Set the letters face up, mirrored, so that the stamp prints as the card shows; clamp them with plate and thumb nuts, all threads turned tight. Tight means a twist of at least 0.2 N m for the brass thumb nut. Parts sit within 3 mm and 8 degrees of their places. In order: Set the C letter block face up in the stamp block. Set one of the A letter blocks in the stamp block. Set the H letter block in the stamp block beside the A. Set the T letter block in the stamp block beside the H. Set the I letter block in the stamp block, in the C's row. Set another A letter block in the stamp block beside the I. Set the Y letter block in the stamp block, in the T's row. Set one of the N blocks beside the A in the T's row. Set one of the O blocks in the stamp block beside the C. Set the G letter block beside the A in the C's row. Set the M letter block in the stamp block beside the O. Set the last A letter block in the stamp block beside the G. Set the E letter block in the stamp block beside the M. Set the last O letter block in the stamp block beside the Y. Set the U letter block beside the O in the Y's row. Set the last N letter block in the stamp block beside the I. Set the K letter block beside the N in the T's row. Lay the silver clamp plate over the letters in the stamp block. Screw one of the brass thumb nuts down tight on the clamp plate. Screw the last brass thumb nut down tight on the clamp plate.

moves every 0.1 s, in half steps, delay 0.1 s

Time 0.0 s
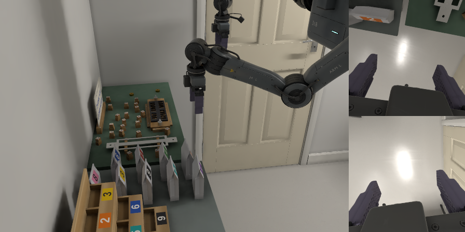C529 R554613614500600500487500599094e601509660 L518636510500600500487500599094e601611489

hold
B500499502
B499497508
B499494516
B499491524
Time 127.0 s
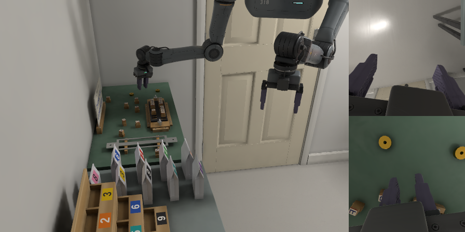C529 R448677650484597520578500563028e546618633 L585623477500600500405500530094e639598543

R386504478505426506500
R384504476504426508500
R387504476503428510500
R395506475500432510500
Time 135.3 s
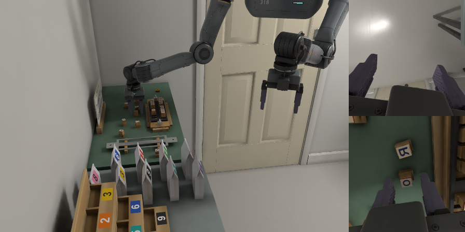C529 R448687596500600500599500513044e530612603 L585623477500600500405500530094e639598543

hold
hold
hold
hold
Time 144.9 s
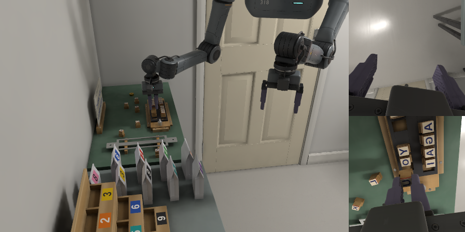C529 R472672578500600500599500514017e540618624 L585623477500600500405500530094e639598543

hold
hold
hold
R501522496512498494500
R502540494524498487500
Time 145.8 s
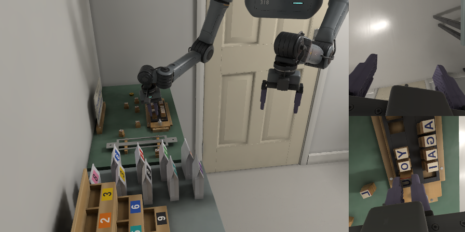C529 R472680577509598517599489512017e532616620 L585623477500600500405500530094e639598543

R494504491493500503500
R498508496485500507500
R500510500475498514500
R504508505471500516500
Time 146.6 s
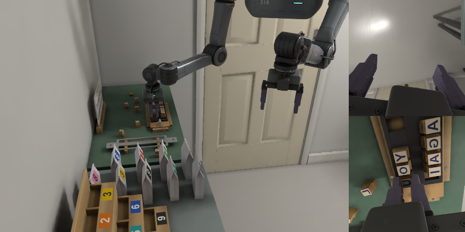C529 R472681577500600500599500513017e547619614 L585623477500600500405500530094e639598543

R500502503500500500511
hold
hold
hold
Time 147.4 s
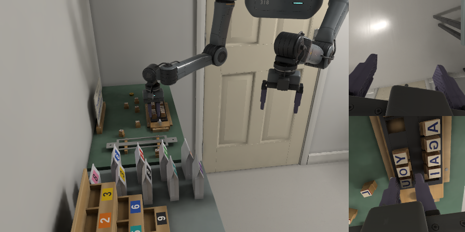C529 R473682577500600500599500513028e547619614 L585623477500600500405500530094e639598543

R500468497500498500500
R502468480500488500500
R506480457501472498500
R509488425500452500500
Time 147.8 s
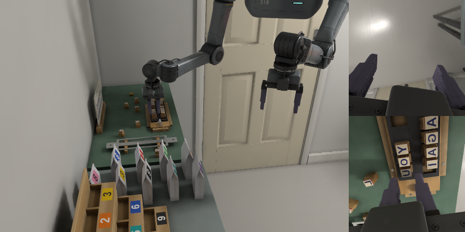C529 R473676576500600500599500517028e544619619 L585623477500600500405500530094e639598543

R510494404500436500500
R512500393498430499500
R511504392498428499500
R512506390500426500500
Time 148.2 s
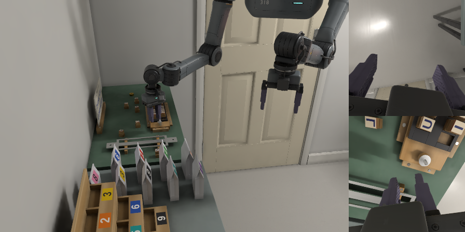C529 R475675556500600500582500558028e541617610 L585623477500600500405500530094e639598543

R512508390499426502500
R512510390497428500500
R513512392498428499500
R512514398500434500500
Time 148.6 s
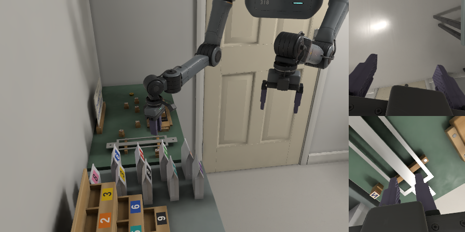C529 R478677529500600500531500595028e538613595 L585623477500600500405500530094e639598543

R509516411500440500500
R508518434498456499500
R505518459497474500500
R503512482499488502500
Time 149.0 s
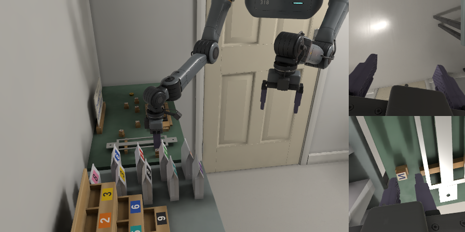C529 R480681512500600500492500600028e533605581 L585623477500600500405500530094e639598543

hold
hold
R499500502
R499502502
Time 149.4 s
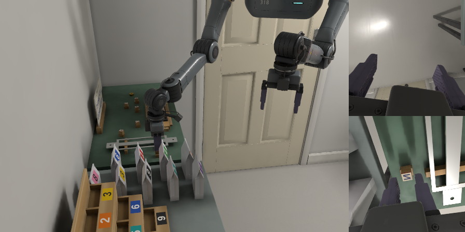C529 R480682511500600500489500599028e533603579 L585623477500600500405500530094e639598543

R499512502500498500500
R500522500
R500522500
R500518500498500499481
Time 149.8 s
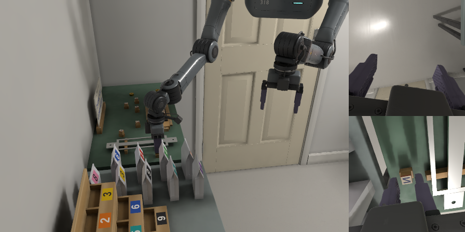C529 R480685511500600500488500599028e532603579 L585623477500600500405500530094e639598543

R500510500
R500504500500500500500
hold
hold
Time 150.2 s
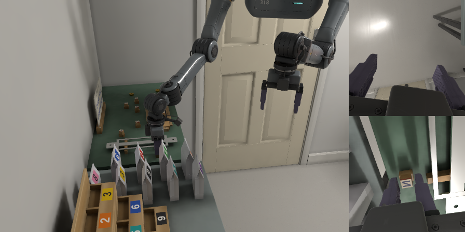C529 R480687511500600500488500599020e532602578 L585623477500600500405500530094e639598543

hold
R500496500
R500480500
R502466501
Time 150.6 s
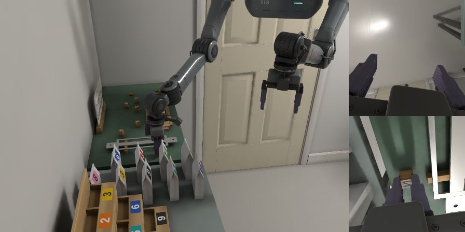C529 R480687511500600500488500599017e532602578 L585623477500600500405500530094e639598543

R501462506500504500500
R501466516500510500500
R502470538500526500500
R504476564501542498500
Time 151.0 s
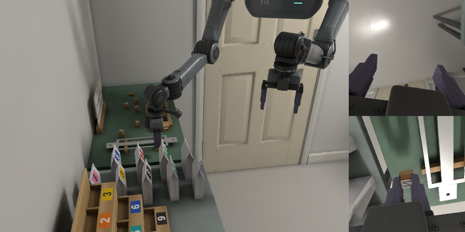C529 R480678513500600499494501600017e534605582 L585623477500600500405500530094e639598543

R507480583501556498500
R506482595502564501500
R505484600502568501500
R504486601501570498500
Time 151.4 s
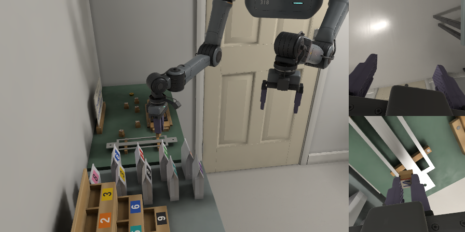C529 R481673532499600500537501593017e539613596 L585623477500600500405500530094e639598543

R504488601501570498500
R506490602501570498500
R506494602501570498500
R504496601502568501500
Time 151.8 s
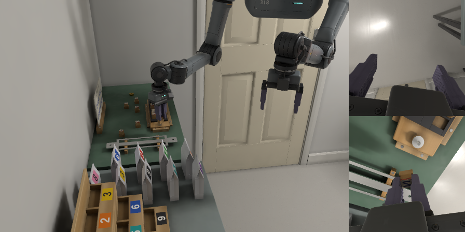C529 R482671551500600499574500567017e541618613 L585623477500600500405500530094e639598543

R503498593502562501500
R504502581501556498500
R503508558501542498500
R502510538500526500500
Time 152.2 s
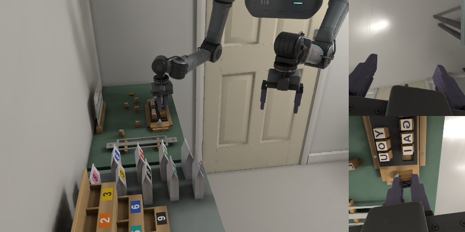C529 R483670573500600500598500521017e543619628 L585623477500600500405500530094e639598543

R502508518500512500500
hold
hold
hold
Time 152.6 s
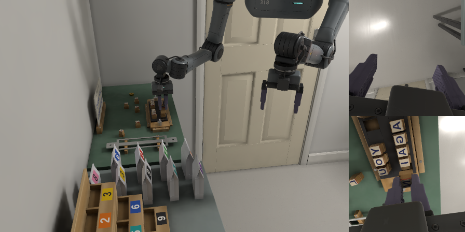C529 R484672577500600500599500512017e545619630 L585623477500600500405500530094e639598543

hold
hold
hold
R500500497
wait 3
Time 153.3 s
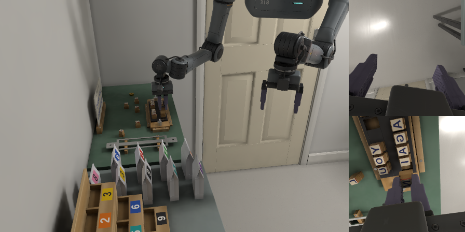C529 R483672576500600500599500513017e545619630 L585623477500600500405500530094e639598543

R500520500512500511500
R501540498523500519500
R504538498520500517500
R501524498512500514500
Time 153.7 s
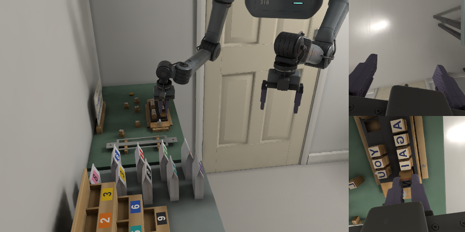C529 R484677576491599511599507513017e542618631 L585623477500600500405500530094e639598543

R503514495
R507506493
R506504495496500495500
R502506497488500489500
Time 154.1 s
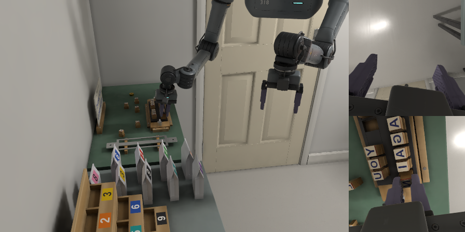C529 R484680576487598514598511514017e541618631 L585623477500600500405500530094e639598543

R497508500480500483500
R495508504477500481500
R496506502485500487500
R499502502
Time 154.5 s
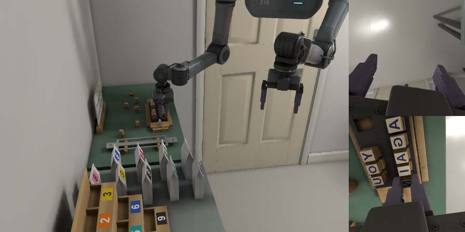C529 R483681576499600501599500512017e552620623 L585623477500600500405500530094e639598543

hold
hold
R500500500500500500511
hold
hold
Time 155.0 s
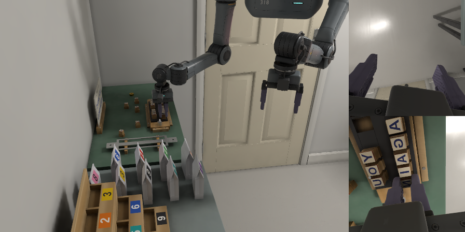C529 R483682576500600500599500513017e553620621 L585623477500600500405500530094e639598543

hold
hold
hold
R500496500
R500482500
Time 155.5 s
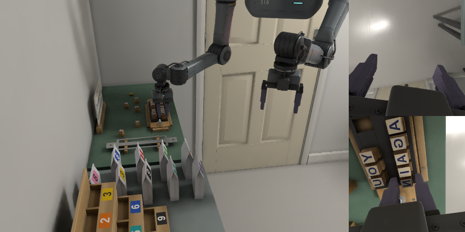C529 R483682576500600500599500513028e553620621 L585623477500600500405500530094e639598543

R496468499
R480470490500506500500
R462478478500512500500
R437488460498520499500
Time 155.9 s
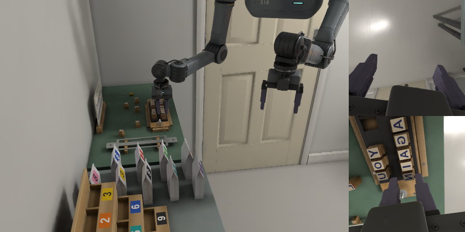C529 R483677576500600501599500512028e548619624 L585623477500600500405500530094e639598543

R416496452498526499500
R405502447500528500500
R403506446502528501500
R403510446500530503500
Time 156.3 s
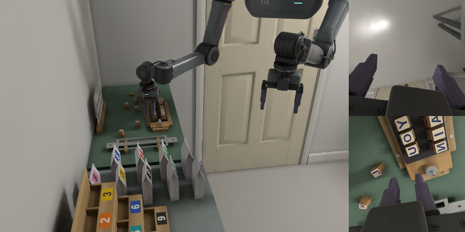C529 R465675566501600500600499493028e536616608 L585623477500600500405500530094e639598543

R405512447500530503500
R412516452499526502500
R420518458499524502500e417418444
R443520467500518503500e427428468
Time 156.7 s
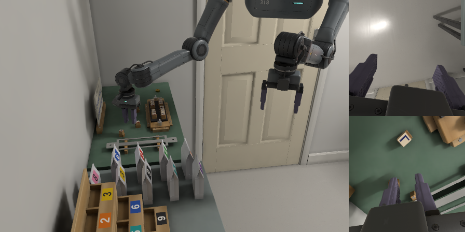C529 R444678555501600500596499472028e519601586 L585623477500600500405500530094e639598543

R463520479500510503500e444446485
R484514491499504502500
hold
hold
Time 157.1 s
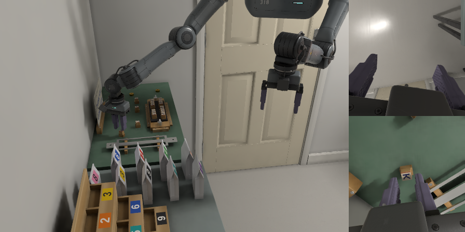C529 R436682549500600500593500463028e507589582 L585623477500600500405500530094e639598543

R501502498500500500500
hold
hold
R498512499
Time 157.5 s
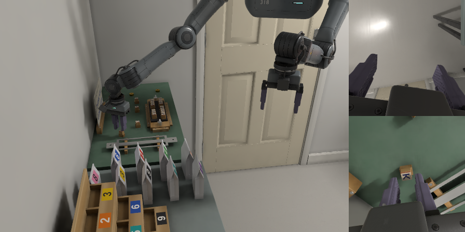C529 R436682549500600500593500463028e507589582 L585623477500600500405500530094e639598543

R500522500
R500522500
R500518500
R500510500
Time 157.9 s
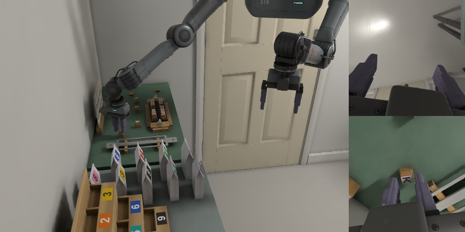C529 R436686549500600500593500463028e504587582 L585623477500600500405500530094e639598543

hold
hold
R501500498500500500481
hold
R500500500
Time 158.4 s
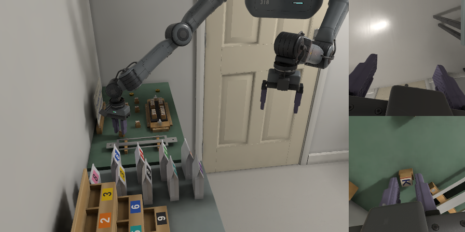C529 R436687549500600500593500463028e503586583 L585623477500600500405500530094e639598543

hold
hold
hold
R500498500
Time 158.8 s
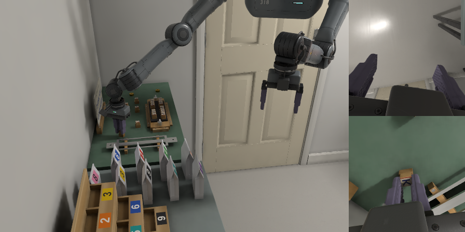C529 R436687549500600500593500463017e503586583 L585623477500600500405500530094e639598543

R500482500
R500464500
R502458504500498500500
R510462514500496500500
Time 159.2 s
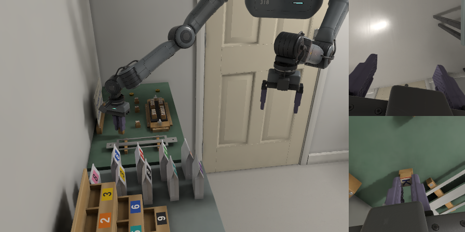C529 R436682549500600500593500463017e506588582 L585623477500600500405500530094e639598543

R527470539501490498500
R542474562503482500500
R553478577502476501500
R561482583501474498500
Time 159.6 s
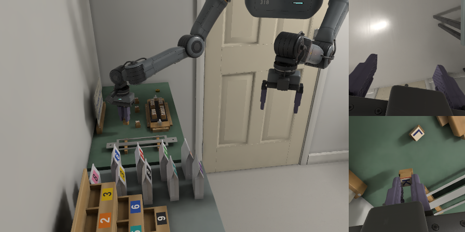C529 R442675559499600500596501473017e517600586 L585623477500600500405500530094e639598543

R562484586501474498500
R562486586501474498500
R562490589500474497500
R562494589500474497500
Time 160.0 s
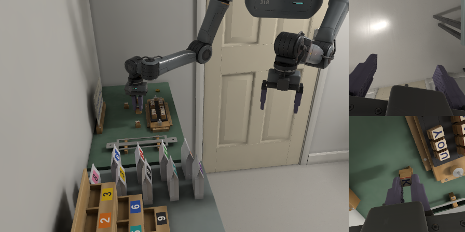C529 R454671575499600500599501489017e528613608 L585623477500600500405500530094e639598543

R556496584501476498500e559520589
R550500575503478500500e559514569
R538508554500484500500e545508540
R523512533500490500500e530506516
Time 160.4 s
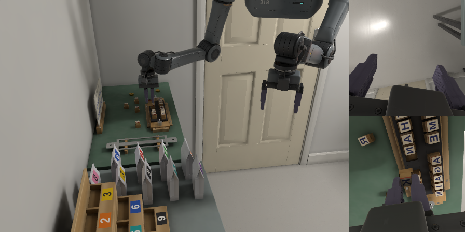C529 R468670594500600500600500509017e541618628 L585623477500600500405500530094e639598543

R511508515e514502508
Re503500502
hold
R498500499
R498504499503498500500
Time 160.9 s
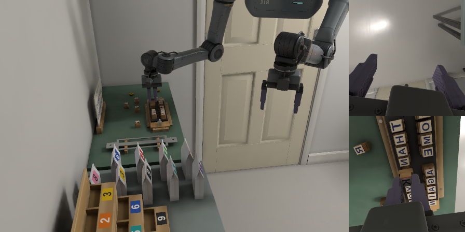C529 R470672597500600500599500512017e545619630 L585623477500600500405500530094e639598543

R500522497513498492500
R499538494524500487500
R497536498523500489500
R498524499516500492500
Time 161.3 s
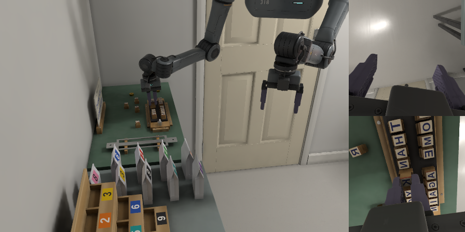C529 R470676597505599510599494513017e539617631 L585623477500600500405500530094e639598543

R498514496508500496500
R494506491
R496506492493500503500
R495508497485500507500
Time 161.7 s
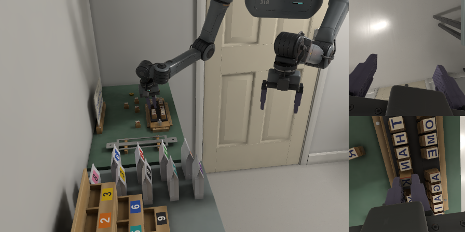C529 R469680596509598518599488512017e534616629 L585623477500600500405500530094e639598543

R497506500476498513500
R499504504473498517500
R501504506484500513500
R500502503494500505500
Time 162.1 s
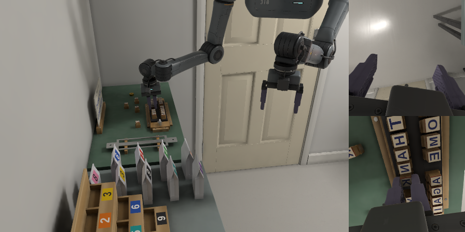C529 R470681597504600505599495513017e547619622 L585623478500600500405500530094e639598543

hold
R499502502500500500500
hold
hold
